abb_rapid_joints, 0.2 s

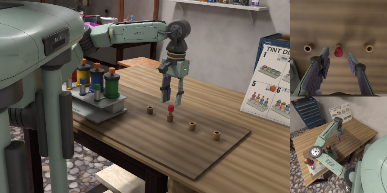R joints 7 112 77 95 -113 -100 -71, 485 -420 99, 0 0 -100, -57 -82 0, 42. Torso joints 597. Base. Camera -534 -393 498, 93 6 -36, 9 -99 6
MoveAbsJ [6.7,111.6,77.4,95.0,-113.0,-99.8,-71.3], vmax, fine, tool0;
g_MoveTo 42.3;
Set_torso [597.2];
Set_base [0.0,0.0,0.0];

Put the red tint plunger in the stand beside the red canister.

MoveAbsJ [6.4,110.1,78.4,96.7,-111.6,-98.5,-72.0], vmax, fine, tool0;
